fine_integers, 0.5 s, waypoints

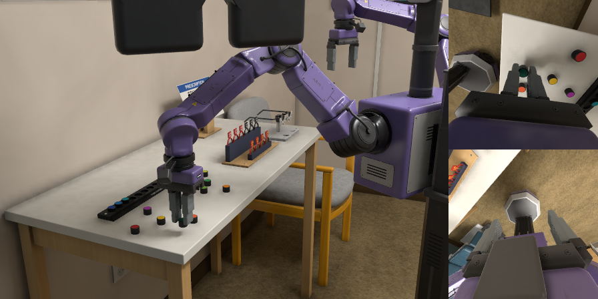R 416 -80 1094, 0 0 -100, 0 -100 0, 94. L 152 709 842, 0 0 -100, 86 51 0, 20. Base. Camera -726 1169 1309, 80 -53 -30, -56 -83 -2
41587,-7970,109422,31411,-13,5,9400,15187,70943,84189,-15610,-27259,10,1970,0,0,0

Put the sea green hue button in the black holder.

41600,-8012,109416,31420,-16,4,9400,31935,72546,86654,-15632,-27247,13,23,2,0,4
